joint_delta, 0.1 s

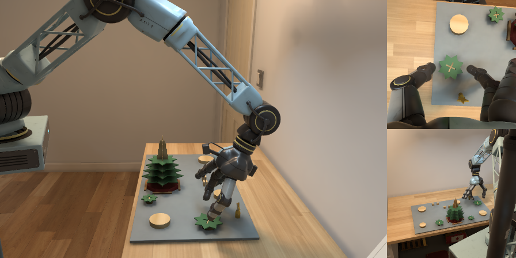R joints 41 50 17 86 -18 73 -91, 603 -345 86, -42 13 -90, 29 96 0, 74, tips 0 -50 176, 30 125 157, 0 47 178, -30 124 157. Torso joints 553. Camera 265 -1040 529, 36 89 -29, 93 -37 3

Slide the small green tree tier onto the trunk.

R500502499500499497501499t500500500i500500499m500500500r500501500
